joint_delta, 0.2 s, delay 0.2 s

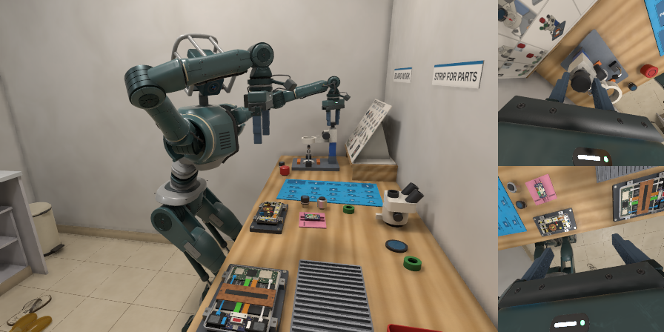R joints -2 126 28 106 -48 100 -150, 337 -343 332, 0 0 -100, 0 -100 0, 110. L joints 112 45 -102 45 -82 103 125, 561 461 241, 2 0 -100, -81 -59 -2, 42. Torso joints 264. Base. Camera 493 -1130 484, -23 93 -29, 97 23 -5

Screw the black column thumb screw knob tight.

L501503500504500500501460 B500500500
